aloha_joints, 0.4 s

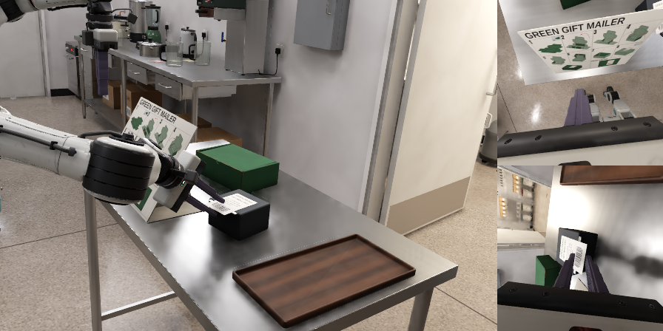R joints 80 54 -102 116 -155 54 -12, 583 -194 85, 76 13 -64, -63 -11 -77, 26. L joints 125 39 -102 96 -63 98 -125, 442 188 302, 0 0 -100, -1 -100 0, 0. Torso joints 385. Base. Camera 36 -1074 573, 55 76 -34, 82 -57 7
[2.175, 0.686, -1.774, 1.670, -1.093, 1.714, -2.177, 0.00, 1.404, 0.940, -1.774, 2.023, -2.702, 0.935, -0.208, 0.20, 0.385, 0.000, 0.000, 0.000]

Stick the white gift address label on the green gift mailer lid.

[2.174, 0.685, -1.774, 1.669, -1.093, 1.714, -2.177, 0.00, 1.411, 0.930, -1.769, 2.003, -2.684, 0.929, -0.221, 0.20, 0.385, 0.000, 0.000, 0.000]
